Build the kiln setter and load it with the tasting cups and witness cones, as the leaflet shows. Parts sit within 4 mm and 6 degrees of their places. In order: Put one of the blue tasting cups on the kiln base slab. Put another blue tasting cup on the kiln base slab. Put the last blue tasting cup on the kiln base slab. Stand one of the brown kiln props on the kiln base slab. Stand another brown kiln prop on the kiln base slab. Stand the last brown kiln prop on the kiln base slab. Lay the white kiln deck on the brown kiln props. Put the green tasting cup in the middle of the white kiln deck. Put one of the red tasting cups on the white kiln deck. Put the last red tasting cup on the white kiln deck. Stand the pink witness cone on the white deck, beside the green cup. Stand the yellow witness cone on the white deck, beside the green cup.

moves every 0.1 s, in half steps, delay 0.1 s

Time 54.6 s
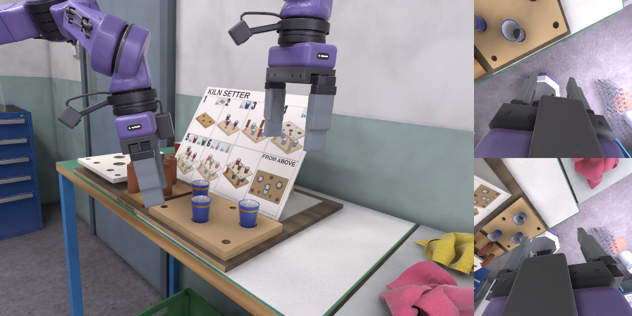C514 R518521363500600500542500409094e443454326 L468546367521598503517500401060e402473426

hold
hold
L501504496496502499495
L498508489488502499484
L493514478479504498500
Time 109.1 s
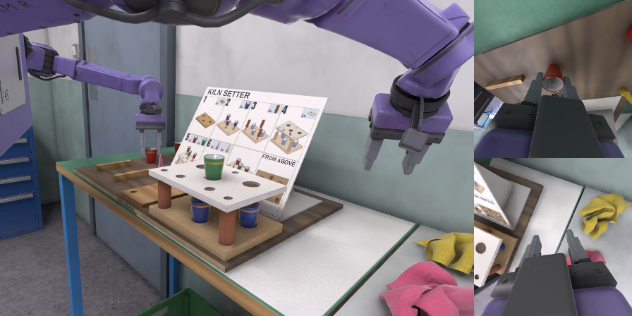C514 R563532380512583555598500479052e486478305 L428565507506598480595500531039e344494504

L508440488
L517422475
L533416450
L551422428
L563434410e560530511
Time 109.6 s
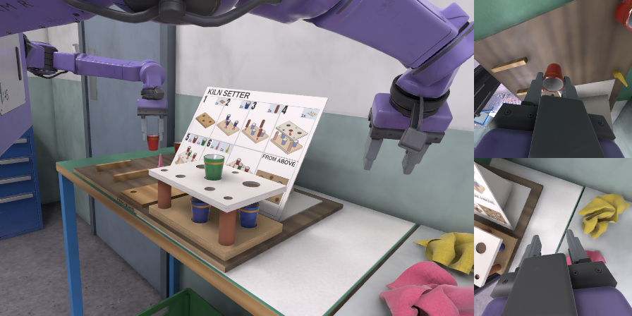C514 R563532380512583555598500479052e486478306 L434550499507598481595500531039e346494505

L569444401e574536511
L570450395e585536509
L570452395e596530504
L570452395e602526499
L569452397e609520491
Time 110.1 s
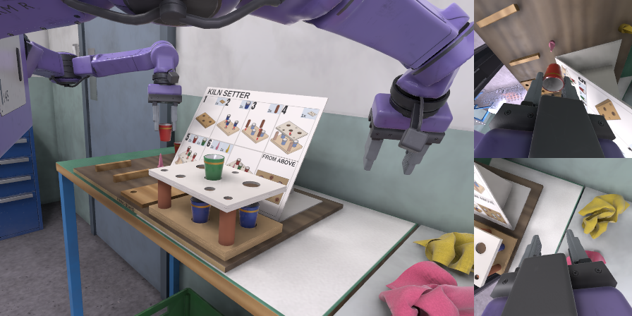C514 R563532380512583555598500479052e486478305 L449539477506598481595500531039e365501506

L572454396
L572456396
L571462394
L572468392
L574476390e612500452
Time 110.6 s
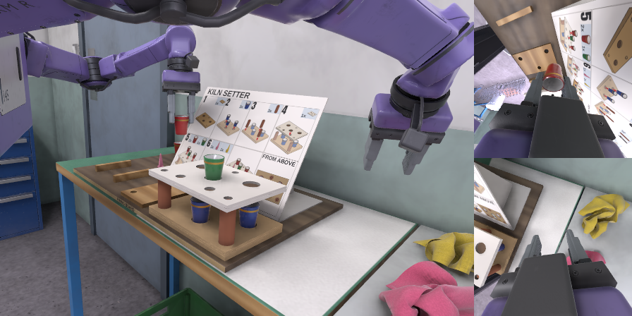C514 R563532380512583554598500479052e486478305 L465529454506598481595500530039e391502501

L575480392e612502440
L576488390e604500435
L576494390e600496427
L575500389e591496422
L575504389
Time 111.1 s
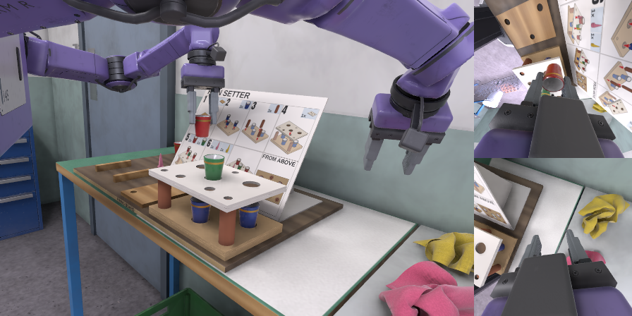C514 R563532380512583554598500479052e486478305 L480527432506598481595501530039e410501490

L576506390
L576506390
L576508390
L575508392
L569512401
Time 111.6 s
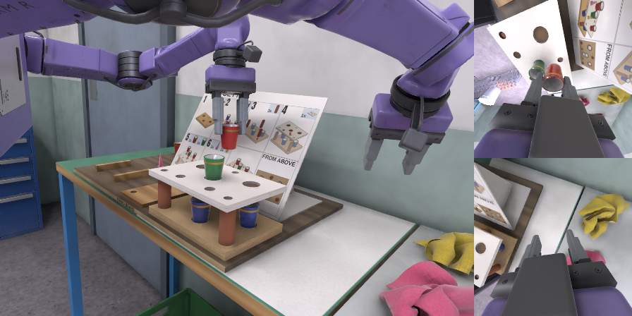C514 R563532380512583555598500479052e486478305 L498528405505598481595501530039e431497464

L560516415e536496396
L541526443
L523534470
L510528492
hold
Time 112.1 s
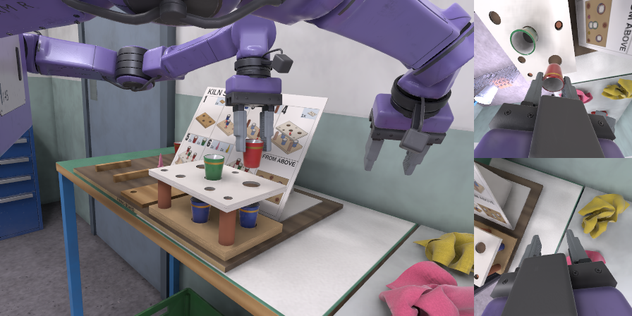C514 R563532380512583555598500479052e486478305 L507533393506598481595500531039e435498449

hold
L500500500
hold
hold
hold
L500510500
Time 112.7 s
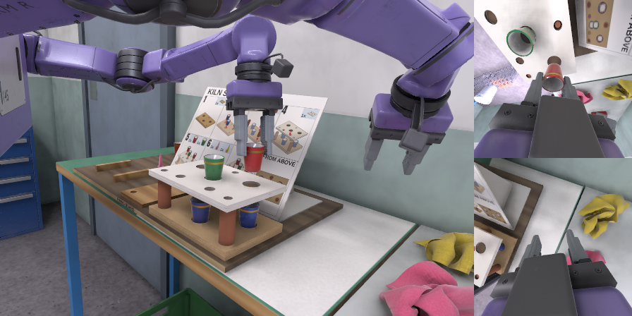C514 R563532380512583555598500479052e486478305 L507534393507598480595500531039e435499449

L499522497
L499532497
L499534497
L501532498
L500528500
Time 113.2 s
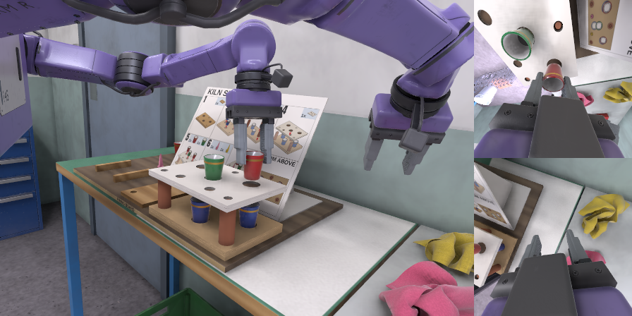C514 R563532380512583555598500479052e486478305 L507539392506598480595500530039e435502449

L500516500
hold
hold
L500500500500500500521
hold
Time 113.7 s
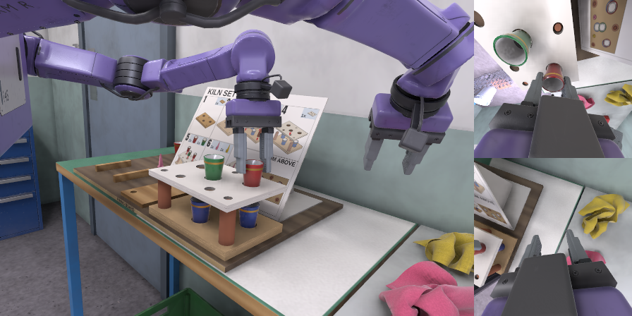C514 R563532380512583555598500479052e486478305 L507542392507598480595500531039e435503449

hold
hold
L498498499
L498484499
L499466502
L494440508
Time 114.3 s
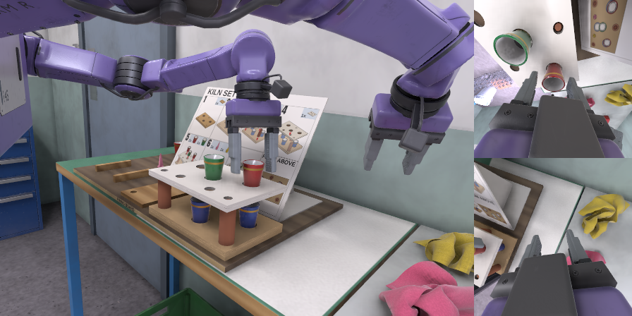C514 R563532380512583555598500479052e486478305 L507541392506598480595500531060e435502449

L487426520
L467440553502500501500
L446470584503500502500
L432496609e456518612
L426510617505500503500e443524614
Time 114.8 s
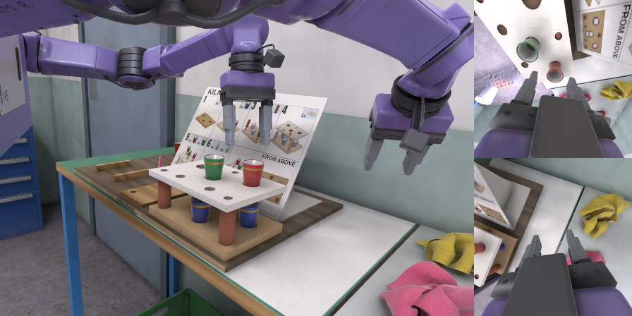C514 R563532379512583555598500479052e486478305 L501530402507598482595499531060e431498463

L425512618e434524610
L425514616505500503500e429514602
L425514616505500503500e421514596
L425514616507500504500
L424514617
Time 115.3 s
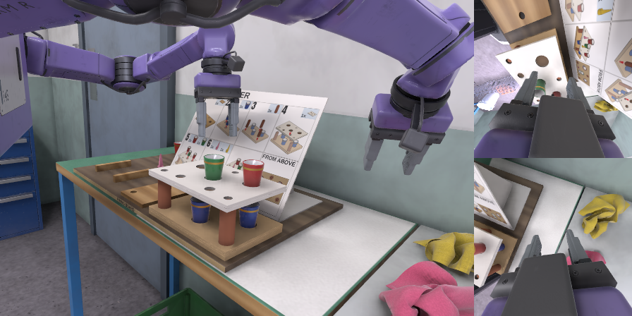C514 R563532380512583555598500479052e486478305 L485532427506599485595499531060e415502485

L425514616505500503500
L425514616505500503500
L425512616505500503500e401496558
L425512616505500503500e395494552
L424514617505500503500e393492544
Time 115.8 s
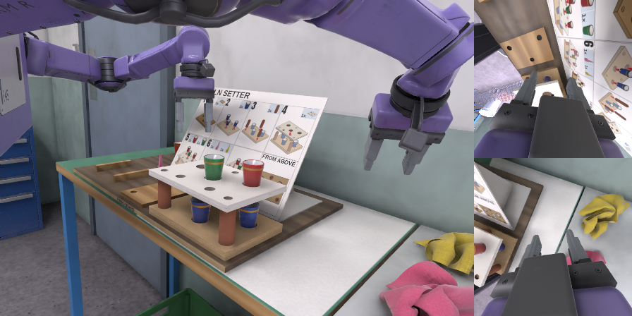C514 R563532380512583555598500479052e486478306 L469535453505599488595499531060e393502500

L425514618505500503500e391486537
L426514617505500503500e392486529
L425512616505500503500e395482521
L426512617506500502500e397482513
L431514617506500502500
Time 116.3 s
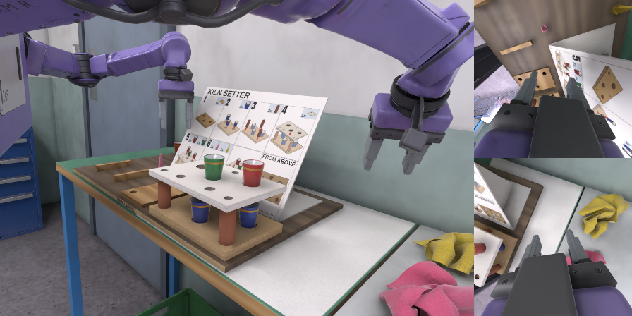C514 R563532380512583555598500479052e486478306 L452537478503600491595500531060e369498507

L439516620506498502500
L451520626505498503500
L466524629505500503500
L484528631505500503500
L501532631506500502500
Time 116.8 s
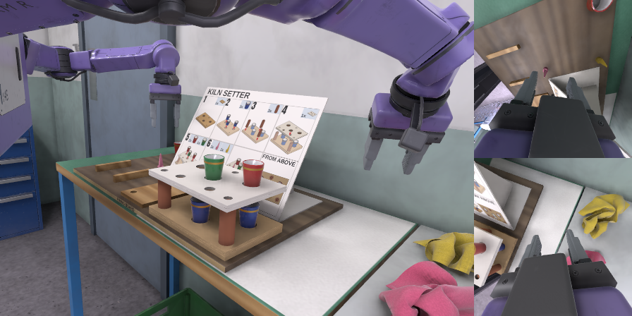C514 R563532380512583555598500479052e486478305 L441542506502600495595500531060e356495507

L517536629506500502500
L526538626506500502500e552520501
L530540614506500502500
L526542597506500502500
L520542567
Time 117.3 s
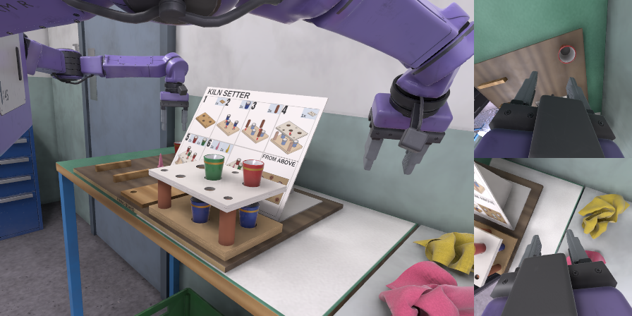C514 R563532380512583555598500479052e486478305 L444550533500600498595501531060e366498507

L513540535
L507528512
hold
hold
hold
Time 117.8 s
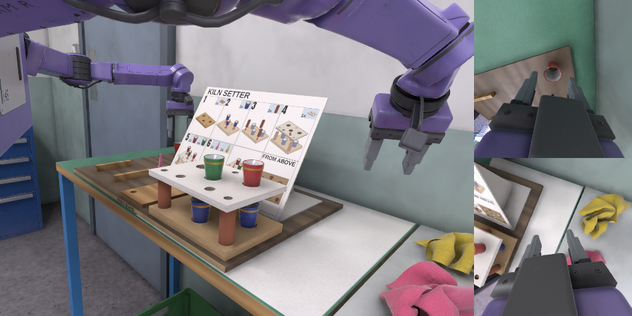C514 R563532380512583555598500479052e486478305 L446556540500600500595500531060e370500506

hold
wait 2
L500510500
L500522500
L500536500
L499544502
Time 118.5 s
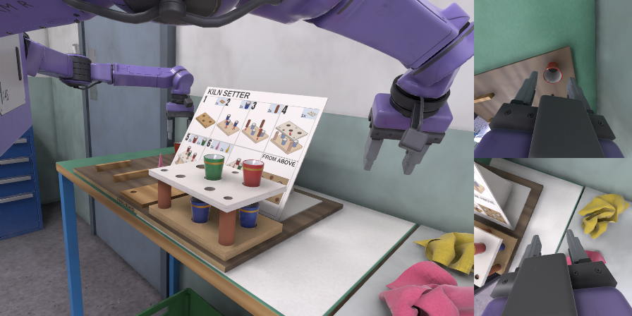C514 R563532380512583555598500479052e486478306 L447559540500600500595500531060e370501506

L499542502
L500534500
L500520500
hold
L500502500
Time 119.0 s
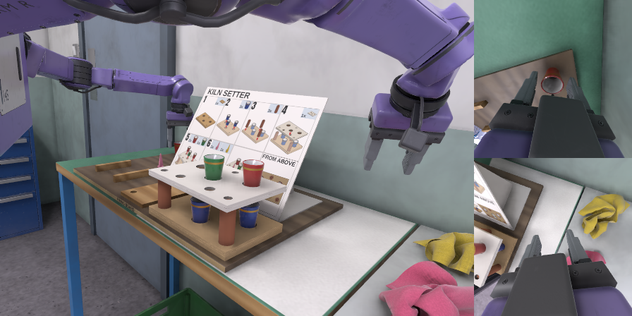C514 R563532380512583555598500479052e486478305 L446566540500600500595500531060e370503506

hold
L500500500501500498460
L500500500500500500460
L498500499500500500460
L500500500500500500490
L499490497500500500490
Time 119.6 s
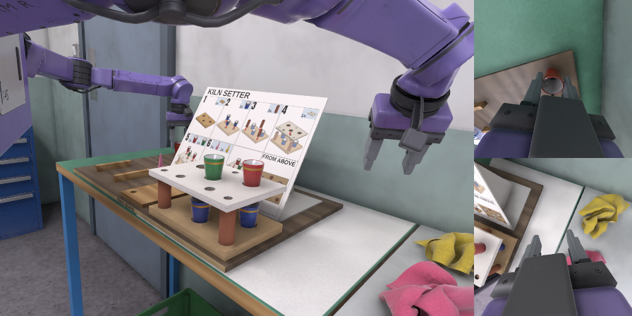C514 R563532380512583555598500479052e486478305 L446566540500600500595500531041e370503506

L499476497500500500490
L499456483
L498440460
L495432429
L494432402e464484503
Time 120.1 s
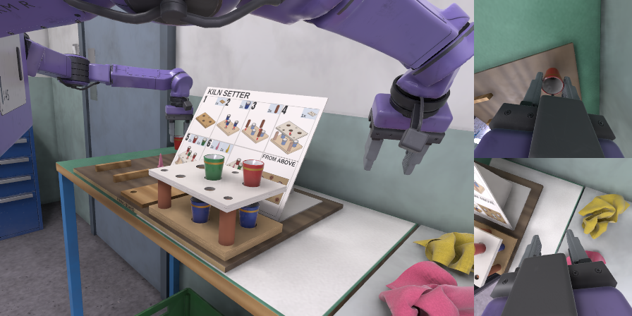C514 R563532380512583555598500479052e486478306 L446557534500600500595499531041e366500507

L493438382e466490501
L493442375
L498444371
L505448371
L513454369
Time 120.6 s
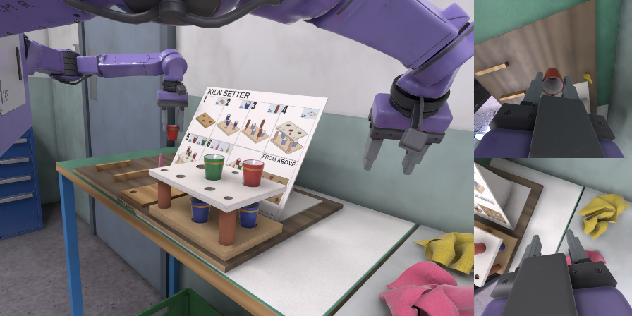C514 R563532380512583555598500479052e486478306 L446544507500600501595499531041e362497507

L523462369
L533468368
L540476368e577512494
L549482369e590516488
L555488371e600520480
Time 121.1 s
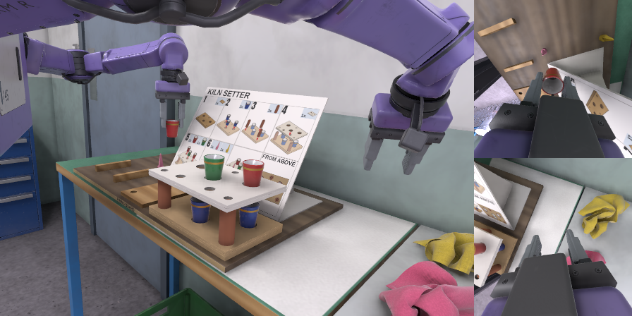C514 R563532380512583555598500479052e486478306 L453537478500600500595500531041e375498506

L559490373e609518470
L560494374
L559494376
L559494376
L559494376
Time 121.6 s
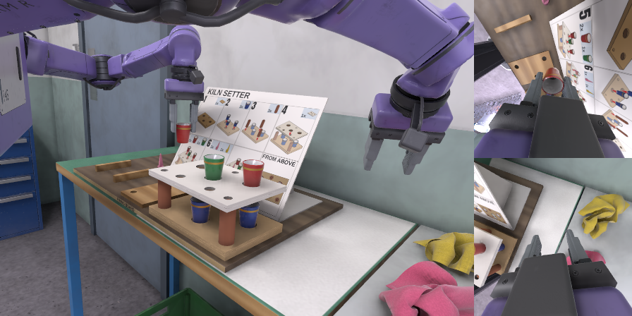C514 R563532380512583555598500479052e486478305 L466536451500600500595500531041e399500498

L560494374
L559494380e592504424
L555494390
L545496408
L534496431
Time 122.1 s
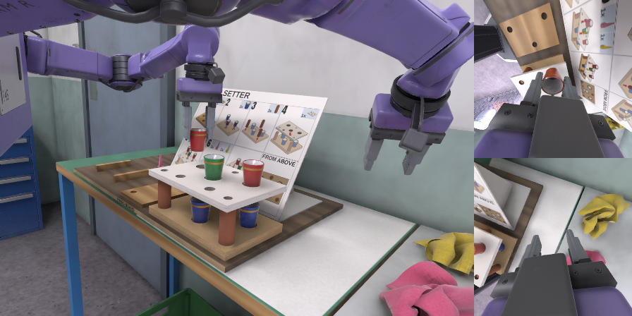C514 R563532380512583555598500479052e486478305 L478534425499600500595500531041e419500481

L522498457
L511498481
hold
L500500500
hold
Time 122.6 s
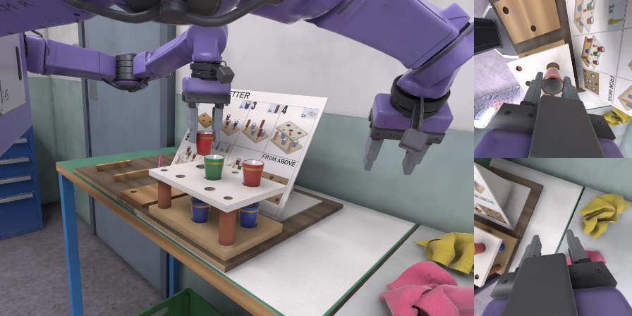C514 R563532380512583555598500479052e486478305 L481534420500600500595500531041e423499477

hold
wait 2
L500510500
L501522498
L502532497
L502534497
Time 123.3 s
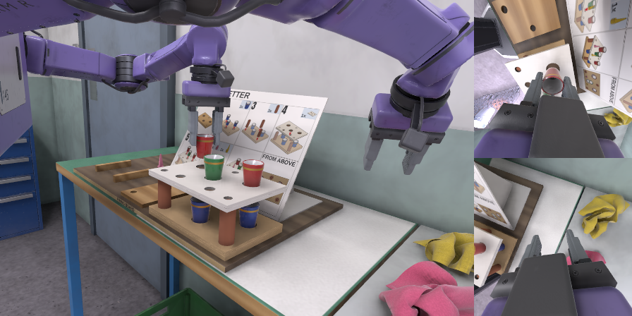C514 R563532380512583555598500479052e486478305 L481537419500600500595500531041e423501477

L501532498
L500526500
L499516502
hold
L500502500
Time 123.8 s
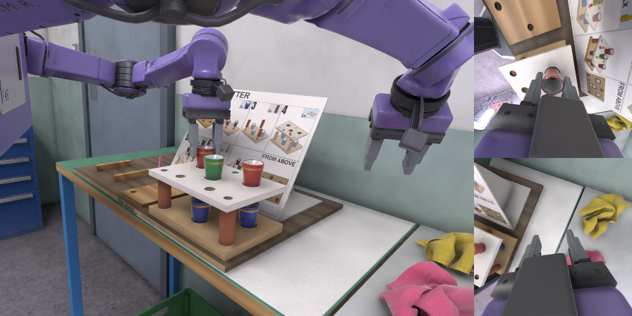C514 R563532380512583555598500479052e486478305 L481542419500600500595500531041e422504476

hold
hold
L500500500500500500519
hold
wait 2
L500490500
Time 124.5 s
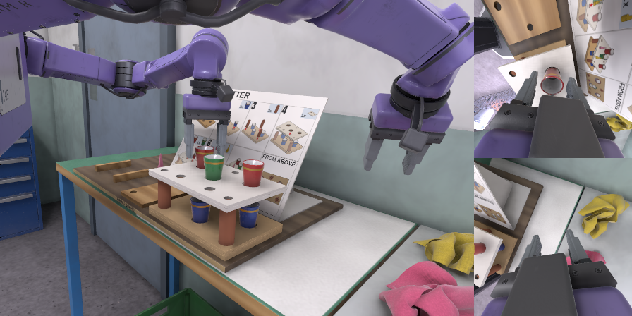C514 R563532380512583555598500479052e486478305 L482543419500600500595500531060e422504476

L500476500
L498454503
L492434509e504464505
L479438532500494500497e485472526
L461468565500484500500e457494553
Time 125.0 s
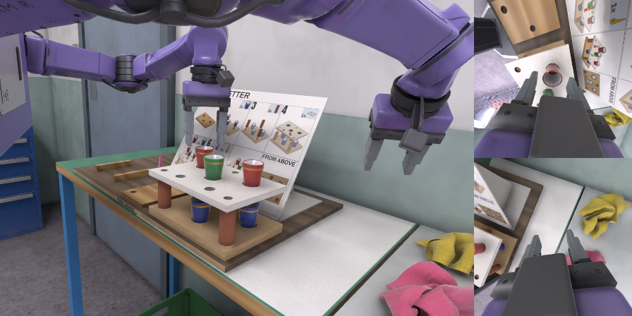C514 R563533380512583555598500479052e486478305 L480533421500600500595500532060e422499478

L444502595500478500500e431512574
L436526609502476501497e416524579
L434534612502476501494
L434536610501474503500
L434536610499474502497
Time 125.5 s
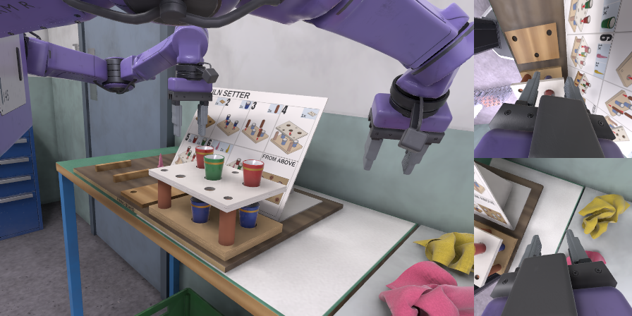C514 R563532380512583555598500479052e486478306 L467536443501600500588499548051e404503494

L434536610499476502500
L434536610502476501500e389518543
L434536610502476501500e387512535
L434536610502476501495
L435536608502476501500
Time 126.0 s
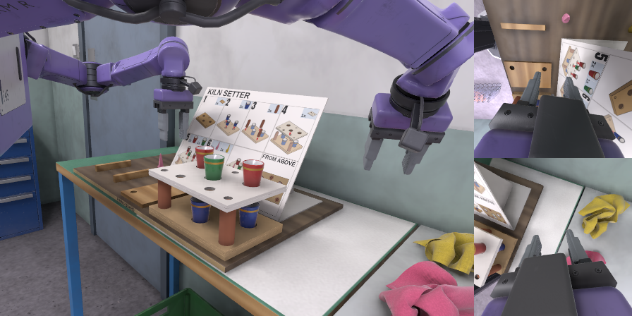C514 R563532380512583555598500479052e486478306 L453544467501600500577500564043e379506504

L438536603502476501497
L446538591500478500500
L459540569499484502500
L475540541500490500500
L488534518
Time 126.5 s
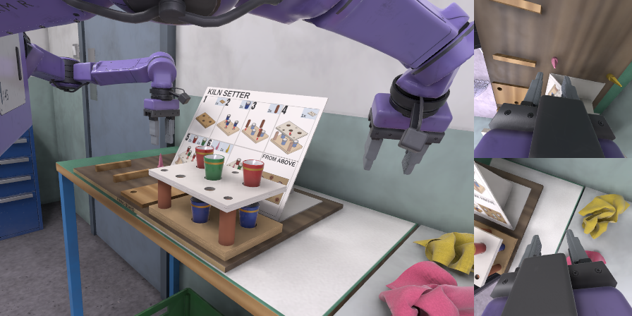C514 R563532380512583555598500479052e486478305 L442553486500600500567500574040e361503506

hold
L499508502
hold
hold
hold
hold
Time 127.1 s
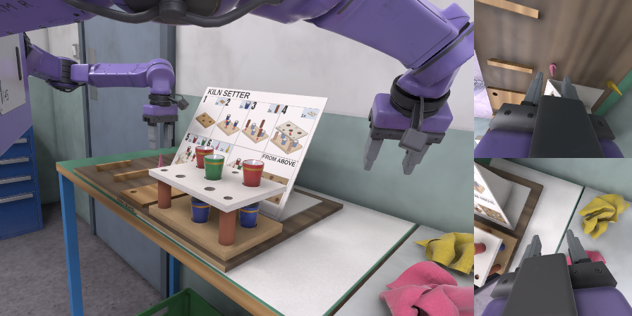C514 R563532380512583555598500479052e486478305 L441555486500600500567500575040e360504506

hold
L500516500
L500534500
L498558499e501520496
L497570501e497528493
L497568501
L497556501500500500500
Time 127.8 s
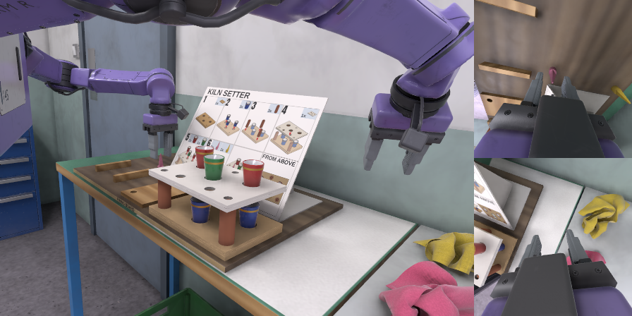C514 R563532380512583555598500479052e486478305 L441566486500600500567500574040e359508505

L500534500
hold
hold
hold
L498500499500500500460
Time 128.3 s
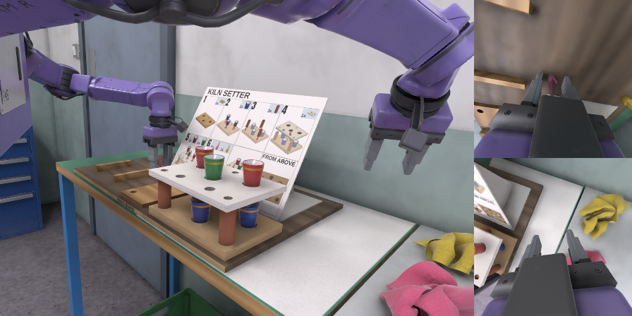C514 R563532380512583555598500479052e486478305 L441571486500600500567500575040e360509505

hold
hold
hold
L500496500
L500484500
L501466498
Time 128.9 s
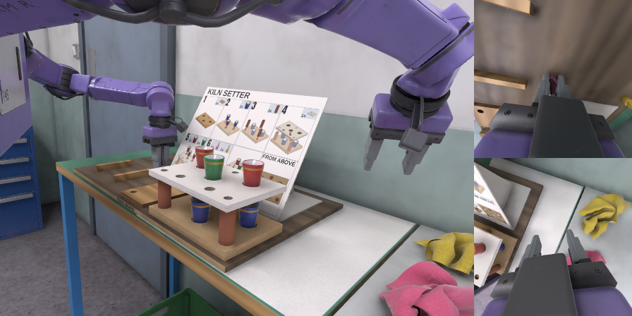C514 R563532380512583555598500479052e486478305 L441571486500600500567500575017e359509505

L504444486500502500500
L510426471500504500500
L520424441500514500500
L531432415500524500500
L538448393499530502500e584516494
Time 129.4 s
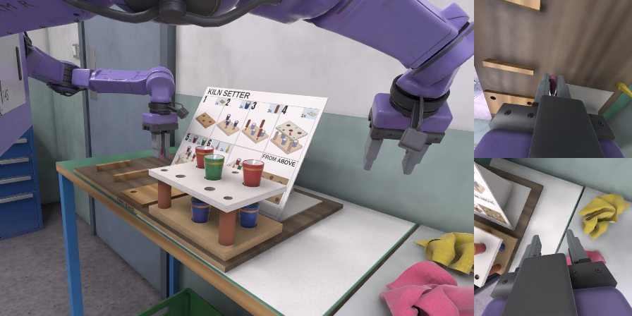C514 R563532380512583555598500479052e486478306 L443558480500600500570500571017e365507505

L542458384499530502500e595520487
L543464379500530500500e603518480
L543466379500530500500
L540468380500530500500
L540468380500530500500
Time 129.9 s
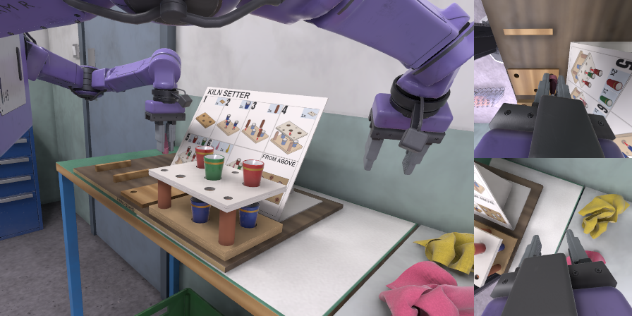C514 R563532380512583555598500479052e486478305 L453549454500600500585500553017e388509501

L543468379498530499500
L543466379498530499500e607492442
L543466379498530499500e603488432
L541466378500532500500e598486426
L543466379500532500500
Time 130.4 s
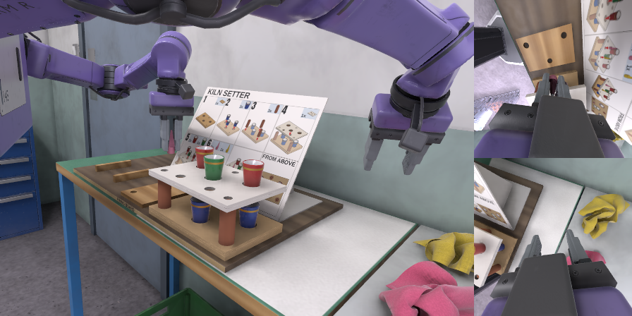C514 R563532380512583555598500479052e486478305 L462542427499600501595500532017e412506488

L541468381498530499500
L539474391498528499500
L533484404498526499500
L522504435
L513522463498508499500
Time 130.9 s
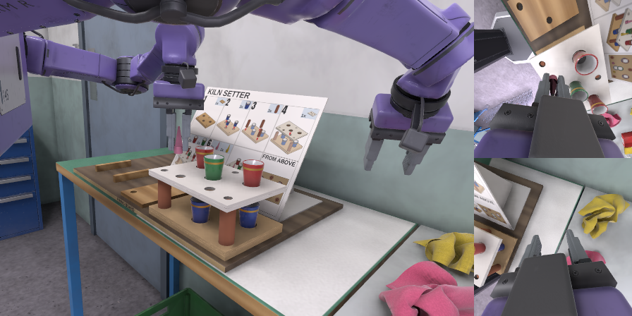C514 R563532380512583555598500479052e486478305 L470536403499600501599501510017e427501470

L506522487
hold
hold
hold
L500500500
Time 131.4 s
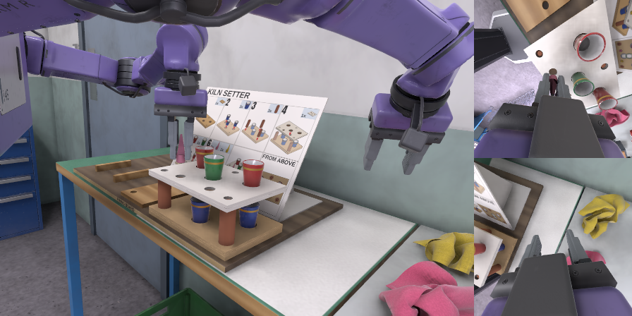C514 R563532380512583555598500479052e486478305 L471539400500600500600500509017e427503469

hold
hold
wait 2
L500512500
L501522498
L501534498
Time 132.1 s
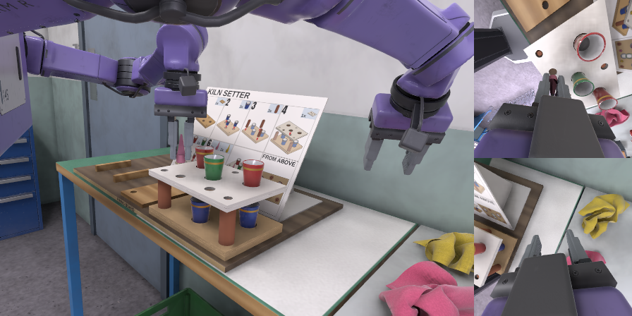C514 R563532380512583555598500479052e486478305 L472540400500600500600500509017e427504469

L501534498
L498532499
L500526500
L498518499
hold
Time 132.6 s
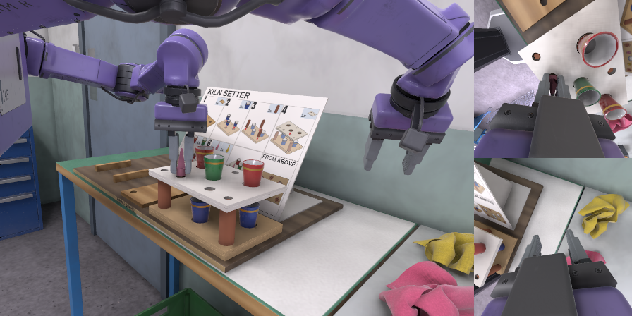C514 R563532380512583555598500479052e486478305 L472547400500600500600500509017e426507469

hold
hold
L500500500500500500523
hold
hold
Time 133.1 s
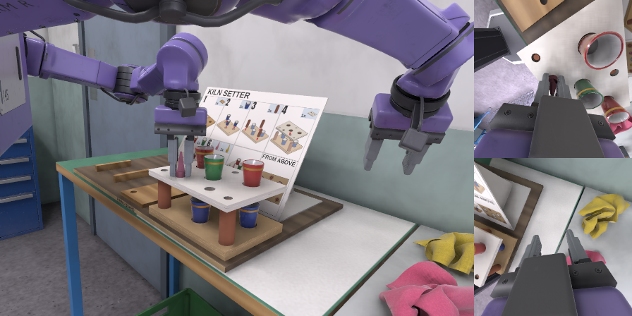C514 R563532380512583555598500479052e486478305 L472548400500600500600500509040e426507469

hold
L500490500e501502498
L500476500
L499452502
L499426502
